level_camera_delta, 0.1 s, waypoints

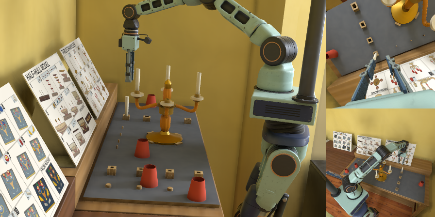R -124 395 2012, 1 100 -1, -12 -1 -99, 39. Base. Camera 1418, 2 26 97, 100 -6 0

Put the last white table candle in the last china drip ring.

R496521517500506501500 B499500500
